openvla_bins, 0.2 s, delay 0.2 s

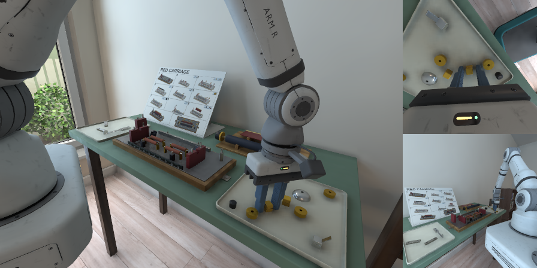R 145 154 406, -4 93 37, -97 6 -24, 29. Base. Camera 307, 4 -93 -37

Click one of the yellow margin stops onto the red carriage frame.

128 128 128 128 128 128 0 128 128 128
